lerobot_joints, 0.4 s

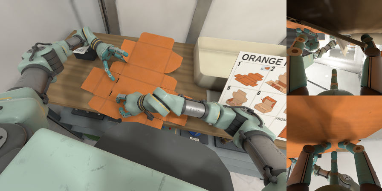R joints 56 7 -84 117 -161 74 126, 341 208 863, 14 72 -68, -80 49 36, 22, tips 0 -18 146, 17 10 147, -17 10 147. L joints 69 45 -77 45 -77 127 -31, 514 272 928, -26 -91 -32, 87 -8 -49, 142, tips 0 82 147, 71 -41 146, -71 -41 147. Torso joints 340. Base. Head 19 55. Camera 92 24 1363, 54 18 -82, 32 -95 0
{"right_j1.pos": 56.5, "right_j2.pos": 7.1, "right_j3.pos": -84.0, "right_j4.pos": 117.4, "right_j5.pos": -161.2, "right_j6.pos": 73.9, "right_j7.pos": 125.8, "right_grip.pos": 16, "right_thumb_x.pos": 0.0, "right_thumb_y.pos": -17.6, "right_thumb_z.pos": 145.6, "right_index_x.pos": 17.2, "right_index_y.pos": 10.3, "right_index_z.pos": 146.9, "right_middle_x.pos": -17.3, "right_middle_y.pos": 9.9, "right_middle_z.pos": 146.8, "left_j1.pos": 68.7, "left_j2.pos": 44.7, "left_j3.pos": -76.9, "left_j4.pos": 44.7, "left_j5.pos": -76.6, "left_j6.pos": 127.2, "left_j7.pos": -31.3, "left_grip.pos": 100, "left_thumb_x.pos": 0.0, "left_thumb_y.pos": 82.1, "left_thumb_z.pos": 147.0, "left_index_x.pos": 70.8, "left_index_y.pos": -40.9, "left_index_z.pos": 146.4, "left_middle_x.pos": -70.9, "left_middle_y.pos": -41.1, "left_middle_z.pos": 146.5, "t1.pos": 339.8, "forward.pos": 0.0, "left.pos": 0.0, "turn_left.pos": 0.0, "pan.pos": 18.6, "tilt.pos": 55.3}

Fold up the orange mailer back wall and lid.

{"right_j1.pos": 55.5, "right_j2.pos": 6.9, "right_j3.pos": -84.7, "right_j4.pos": 115.9, "right_j5.pos": -160.7, "right_j6.pos": 73.4, "right_j7.pos": 125.5, "right_grip.pos": 32, "right_thumb_x.pos": 0.0, "right_thumb_y.pos": -37.0, "right_thumb_z.pos": 150.7, "right_index_x.pos": 33.2, "right_index_y.pos": 14.4, "right_index_z.pos": 150.7, "right_middle_x.pos": -17.4, "right_middle_y.pos": 9.8, "right_middle_z.pos": 146.8, "left_j1.pos": 72.6, "left_j2.pos": 44.7, "left_j3.pos": -82.4, "left_j4.pos": 44.4, "left_j5.pos": -83.6, "left_j6.pos": 136.0, "left_j7.pos": -50.2, "left_grip.pos": 100, "left_thumb_x.pos": 0.0, "left_thumb_y.pos": 78.1, "left_thumb_z.pos": 148.7, "left_index_x.pos": 70.8, "left_index_y.pos": -40.8, "left_index_z.pos": 146.5, "left_middle_x.pos": -70.6, "left_middle_y.pos": -40.7, "left_middle_z.pos": 147.1, "t1.pos": 339.3, "forward.pos": -0.1, "left.pos": -0.1, "turn_left.pos": 0.0, "pan.pos": 18.6, "tilt.pos": 55.3}
